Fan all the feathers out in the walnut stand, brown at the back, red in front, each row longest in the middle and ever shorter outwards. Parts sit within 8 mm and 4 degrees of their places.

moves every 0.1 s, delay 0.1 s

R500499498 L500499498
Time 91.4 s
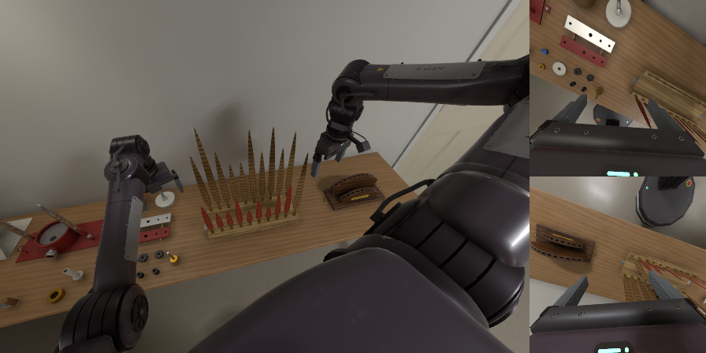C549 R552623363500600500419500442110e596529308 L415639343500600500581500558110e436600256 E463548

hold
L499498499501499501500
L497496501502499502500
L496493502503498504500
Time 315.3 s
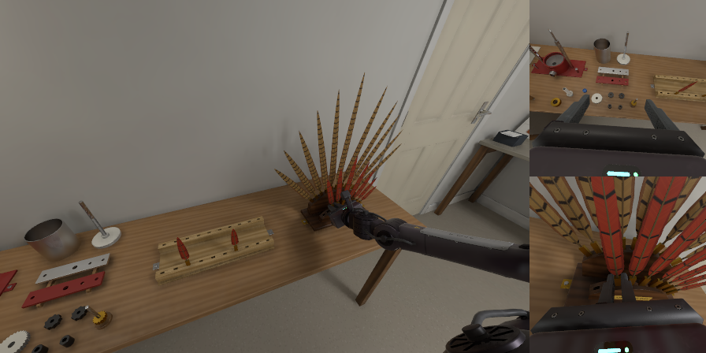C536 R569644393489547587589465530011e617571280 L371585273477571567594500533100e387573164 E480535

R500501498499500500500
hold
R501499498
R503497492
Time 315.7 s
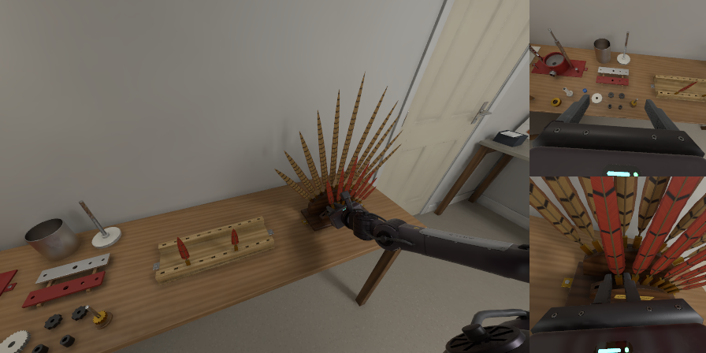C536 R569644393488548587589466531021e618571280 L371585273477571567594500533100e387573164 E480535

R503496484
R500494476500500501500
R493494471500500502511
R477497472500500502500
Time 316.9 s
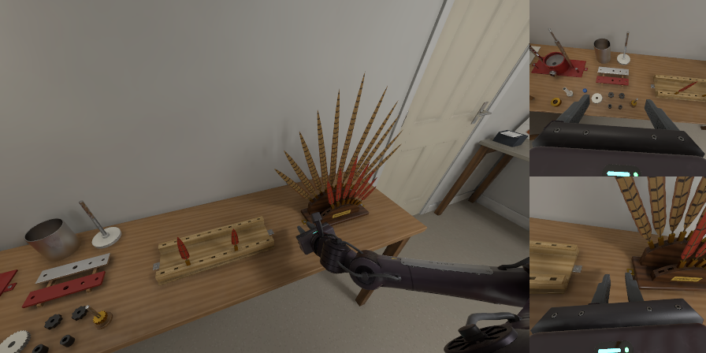C536 R533644367483549585592477531026e615582280 L371585273477571567594500533100e387573164 E480535

R451503478499499504500
R452503477499500504500
R452503477499500504500
R451503477499500504500
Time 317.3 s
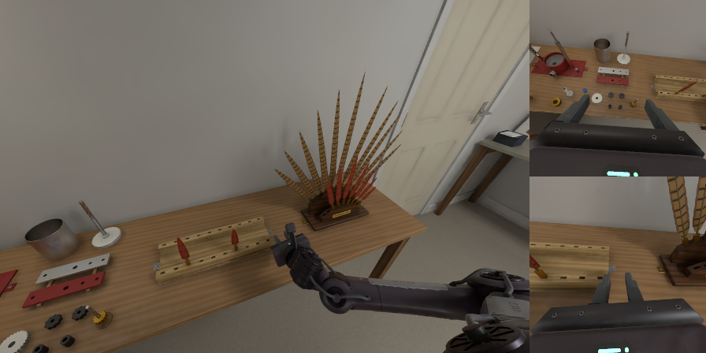C536 R511646357479550584593484532026e604600283 L371585273477571567594500533100e387573164 E480535

R451502477499500504500
R452502478499500504500
R452503478498500504500e449520515
R452503477499500505500e448515514
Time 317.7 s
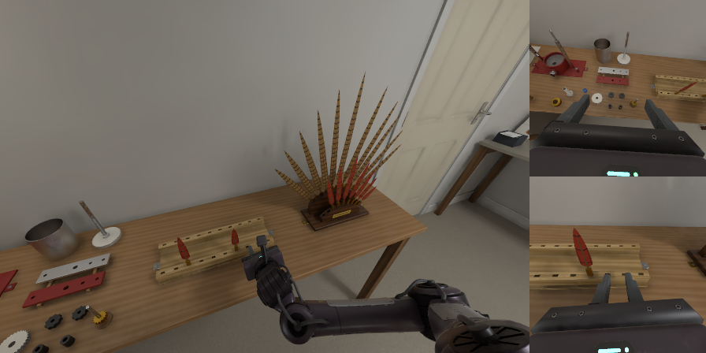C536 R487647347476550583594491533026e578617290 L371585273477571567594500533100e388573164 E480535

R452502478499500505500
R452502477499500504500
R452502478499500504500
R452502480499500503500
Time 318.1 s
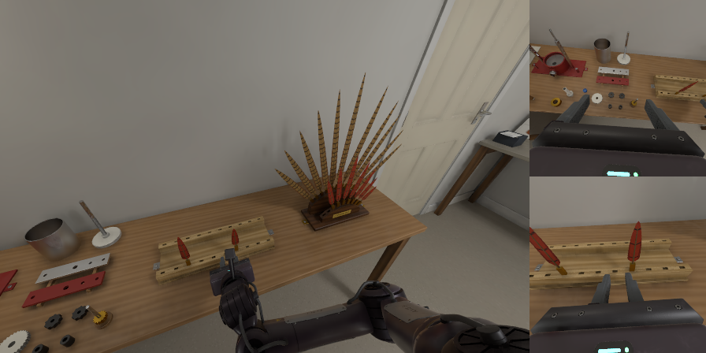C536 R468648339473550582594497533026e561622290 L372585273477571567594500533100e388573164 E480535

R452503483499500502500
R455503489
R461503496e464496497
R473503507e478491507
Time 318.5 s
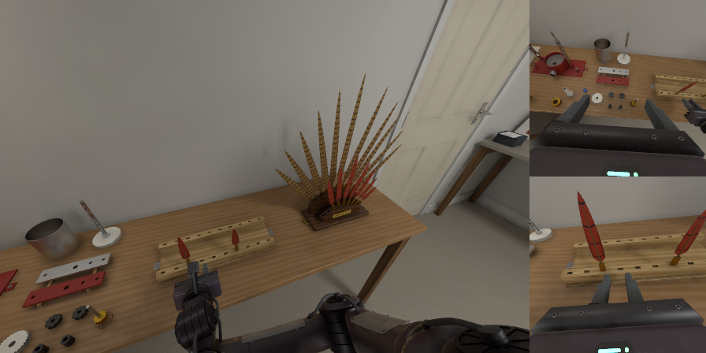C536 R446650332472550582594500533026e540625286 L372585274477571567594500533100e388573165 E480535

R484505516e492491511
R492505518e499494510
R496503516e501497505
R499501508
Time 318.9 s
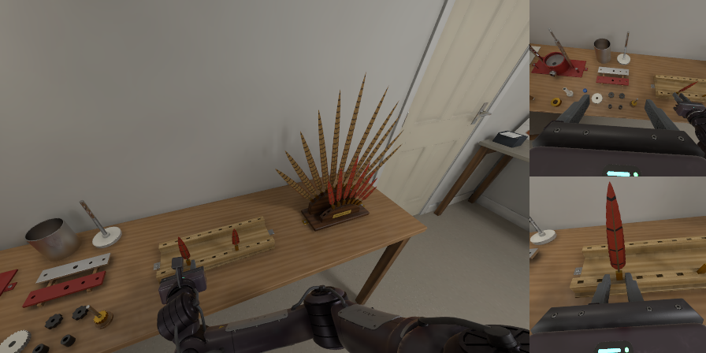C536 R437652338472550582595500533026e534621289 L372585274477571567594500533100e388573165 E480535

R500500502
hold
hold
hold
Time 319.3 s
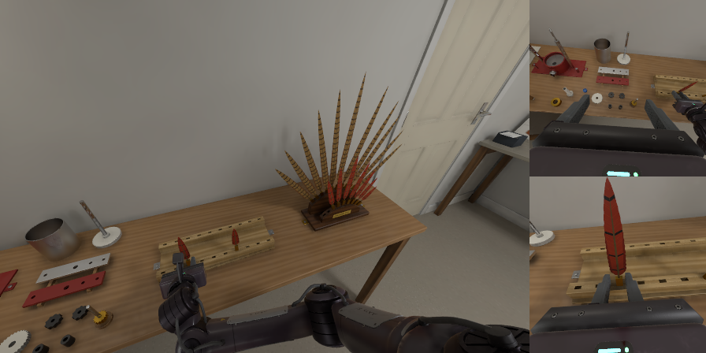C536 R437653340471550582594500533026e535621290 L372585274477571567594500533100e388573164 E480535

hold
R502499499
R503499500
R502499500
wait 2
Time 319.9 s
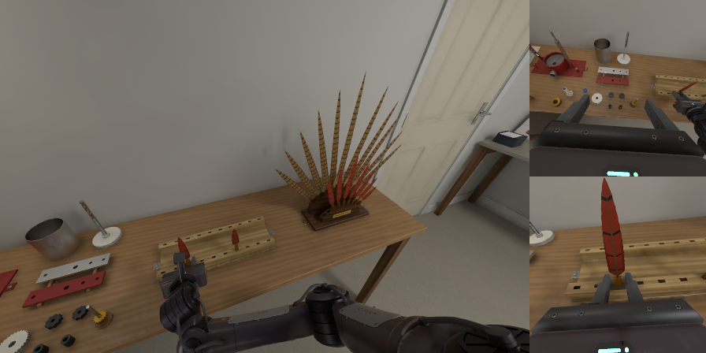C536 R437653340471550582594500533026e535621290 L372585274477571567594500533100e388573164 E480535

hold
R501499499500500500481
hold
hold
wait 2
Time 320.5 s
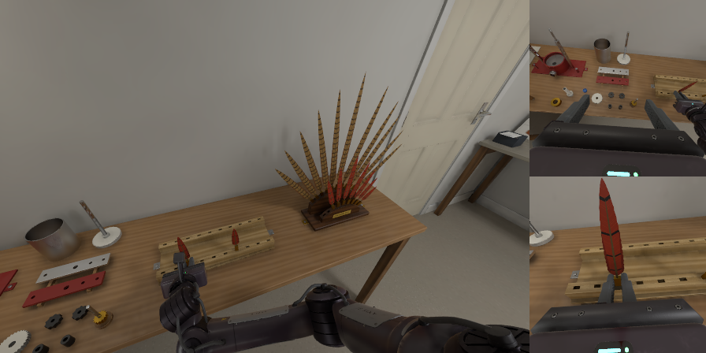C536 R437653340472550582594500533011e535621290 L372585274477571567594500533100e388573164 E480535

hold
R500495499500500500496
R500487499500500500504e499492512
R501478498e500484521
R501471497e499479526
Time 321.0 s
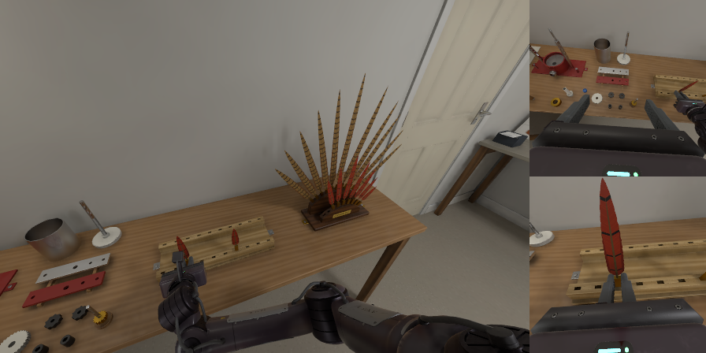C536 R437651340472550582595499533011e534619292 L372585273477571567594500533100e388573164 E480535

R503471491500500501500e498473529
R509478480e494465532
R518486479e496461532
R527493489500501498500e506464528
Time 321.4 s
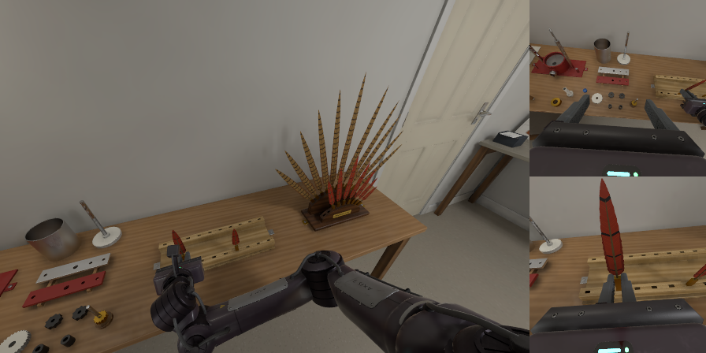C536 R438640335471550582594500533011e534607305 L372585273477571567594500533100e388573164 E480535

R536496503501501496500e521471524
R545498514502500495500
R550499520502500494500
R551498522502500494500
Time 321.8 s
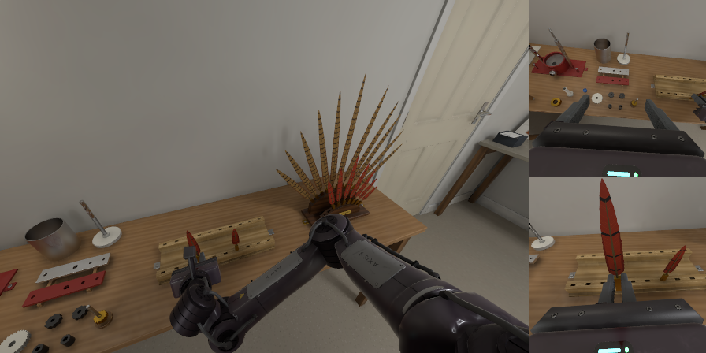C536 R453638335474550583594495533011e542593316 L372585273477571567594500533100e388573165 E480535

R550498521502500494500
R550498521502501494500
R550498522502501494500
R551498522502500494500
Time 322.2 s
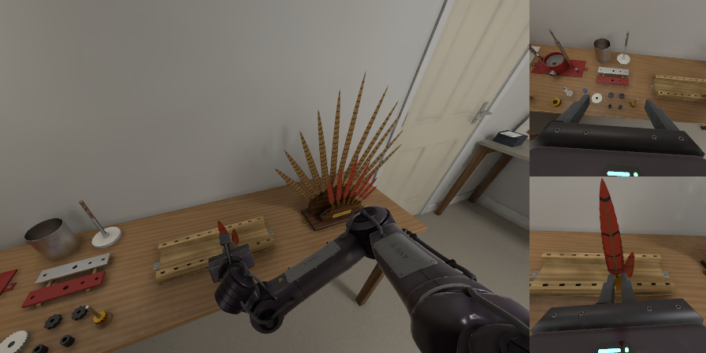C536 R474637345479550584593485533011e563589317 L372585273477571567594500533100e388573164 E480535

R551498521502500494500
R550498521503500495500
R550498522503500495500
R550498522502500494500
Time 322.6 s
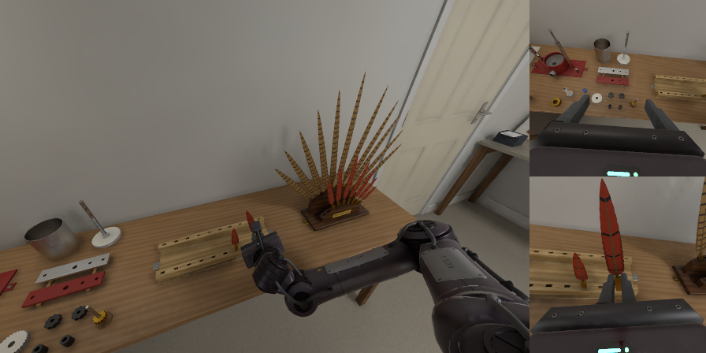C536 R496637354483549586592476532011e588591306 L372585273477571567594500533100e387573164 E480535

R550499521502500494500
R550499520502500494500
R550498521502500494500
R550498522502500495500
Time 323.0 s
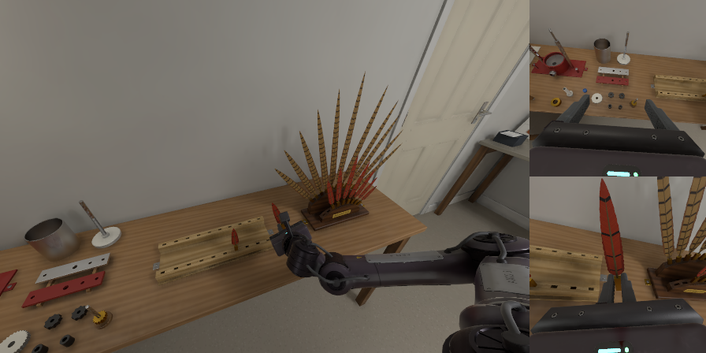C536 R518636364488548587589467531011e606583293 L371585273477571567594500533100e387573164 E480535

R550499522502500495500
R550498521502500494500
R549497521502501494500
R549498521502501494500
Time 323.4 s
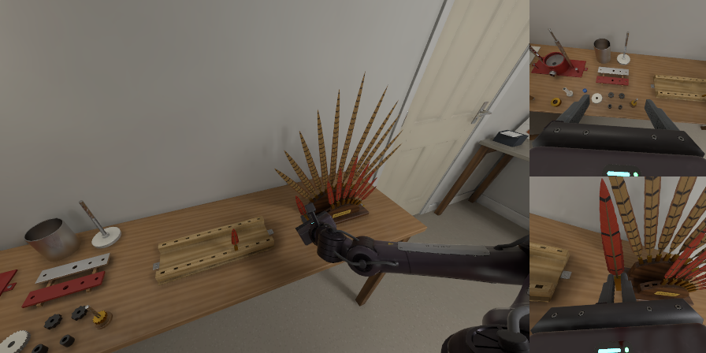C536 R540636373492546588586458530011e615572285 L371585273477571567594500533100e387573164 E480535

R543499521502500495500
R531499522501500496500
R518501522501500497500
R505504521
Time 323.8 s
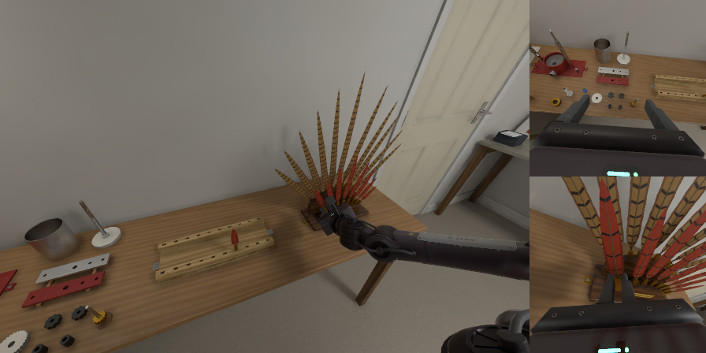C536 R558635383496544589582451528011e618566281 L371584274477571567594500533100e387573165 E480535

R501507516
R502508508
R503506502
hold
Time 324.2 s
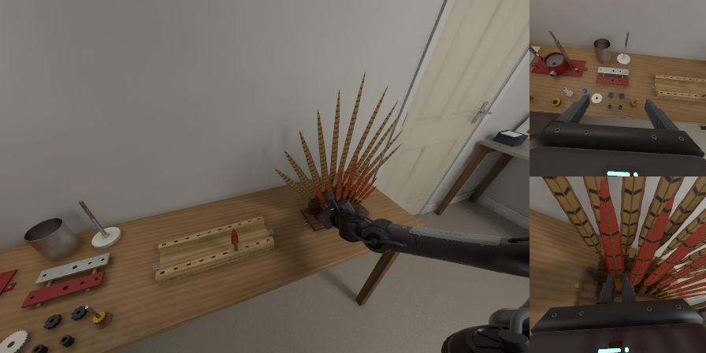C536 R560638390496544590582450528011e616570283 L371585273477571567594500533100e387573164 E480535

hold
R500499499
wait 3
R499499499
hold
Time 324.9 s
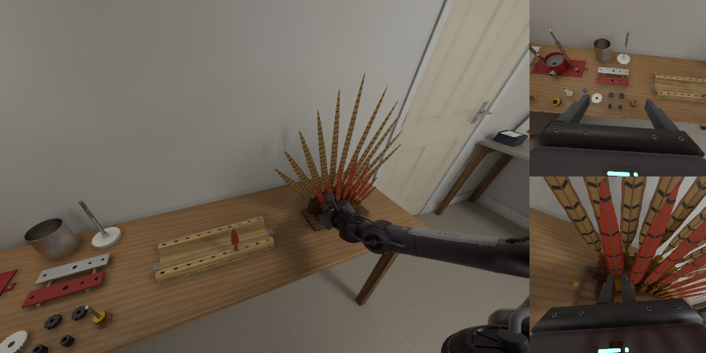C536 R560639390496544590582450528011e616570284 L371585273477571567594500533100e387573164 E480535

hold
hold
R501500498
R502501498
R503502499
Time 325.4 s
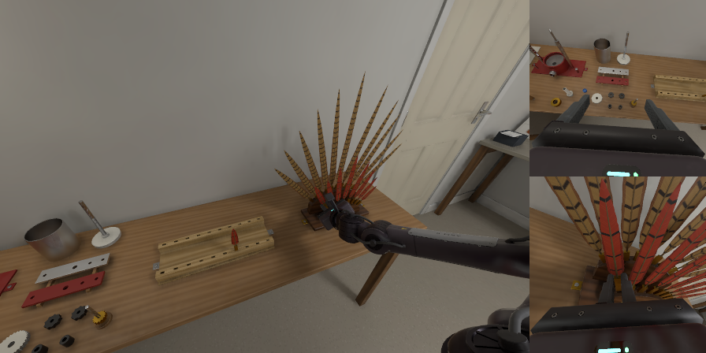C536 R560639390496544590582450528011e616570284 L371585273477571567594500533100e387573164 E480535

R503503500
R503505500
R504506500
hold
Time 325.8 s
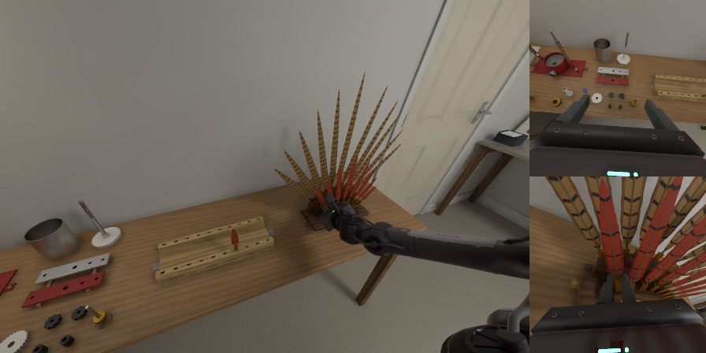C536 R561641391496544590582450528011e616570284 L371585273477571567594500533100e387573164 E480535

hold
R500499499
hold
R500500499
R502503500
R504507500
